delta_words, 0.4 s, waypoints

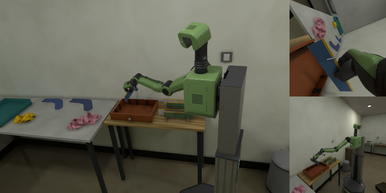R -237 847 1684, 3 85 53, -97 -11 23, 0, tips 15 39 123, 24 53 125, 7 54 125, -10 37 62. Base. Camera 1068, -6 48 88, 99 12 0

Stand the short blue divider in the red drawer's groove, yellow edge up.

R down 93t502517492i498491496m498492496r500500500 B500500500
